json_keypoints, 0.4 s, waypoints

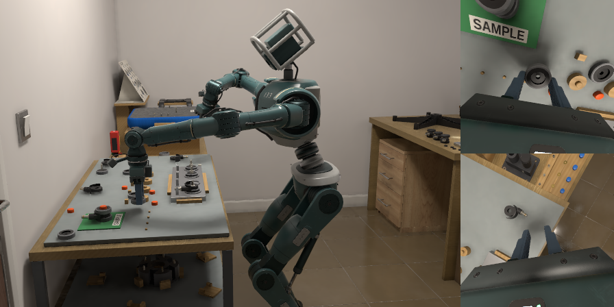R 365 -317 174, 26 -32 -91, -76 -64 0, 30. L 607 328 58, 0 0 -100, 0 -100 0, 48. Base. Camera 448 1873 585, -9 -97 -24, -99 10 -2
{"right": {"points": [333.7, -278.5, 282.8, 384.4, -300.8, 173.5, 346.5, -332.7, 173.7]}, "left": {"points": [607.3, 328.6, 178.5, 607.0, 294.5, 58.5, 607.1, 362.5, 58.4]}, "base": [0.0, 0.0, 0.000]}

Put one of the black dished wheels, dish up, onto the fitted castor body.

{"right": {"points": [333.8, -278.5, 282.6, 384.5, -300.9, 173.4, 346.6, -332.8, 173.5]}, "left": {"points": [489.3, 254.7, 236.6, 488.8, 225.2, 116.7, 488.9, 283.5, 116.5]}}
